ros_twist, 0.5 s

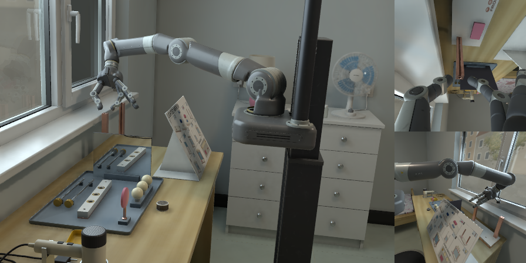R 727 -193 242, -8 56 -82, -100 -7 5, 33, tips 0 -29 175, 30 122 160, 0 27 178, -30 121 160. Base. Camera 86 1724 653, 12 -96 -25, -99 -14 5

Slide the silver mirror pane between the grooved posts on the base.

twist: {linear: {x: 0.001, y: -0.005, z: 0.029}, angular: {x: 0.00, y: 0.00, z: 0.00}}
gripper: {position: 0.033}
thumb: {thumb_x: 0.000, thumb_y: 0.000, thumb_z: 0.000}
index: {index_x: 0.000, index_y: 0.000, index_z: 0.000}
middle: {middle_x: 0.000, middle_y: 0.000, middle_z: 0.000}
ring: {ring_x: 0.000, ring_y: 0.002, ring_z: -0.001}
cmd_vel: {linear: {x: 0.000, y: 0.000}, angular: {z: 0.000}}
